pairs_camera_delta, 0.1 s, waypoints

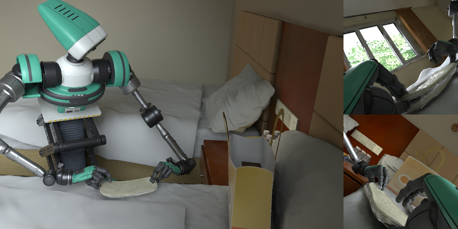R -283 290 1459, 72 60 36, 67 -73 -14, 38, tips 15 19 125, 21 72 126, 4 72 125, -10 40 66, -22 39 60. L -82 291 1524, -64 62 -45, 28 73 62, 0, tips 13 -36 125, 20 -51 125, 6 -50 126, -10 -43 56, -22 -42 50. Camera 819, 5 -94 -34

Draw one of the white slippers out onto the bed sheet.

R: position x=+0 y=+0 z=-1 rotation rx=+0.0 ry=-0.2 rz=+0.6 grip=-3 thumb thumb_x=+0 thumb_y=+2 thumb_z=+0 index index_x=+0 index_y=+0 index_z=+0 middle middle_x=+0 middle_y=+0 middle_z=+0 ring ring_x=+0 ring_y=+0 ring_z=+0 little little_x=+0 little_y=+0 little_z=-1 | L: position x=-2 y=+8 z=+3 rotation rx=+0.2 ry=+0.0 rz=+0.1 thumb thumb_x=+6 thumb_y=-32 thumb_z=-14 index index_x=+0 index_y=+15 index_z=-7 middle middle_x=-2 middle_y=+16 middle_z=-10 ring ring_x=+0 ring_y=+1 ring_z=+0 little little_x=+0 little_y=+0 little_z=+0
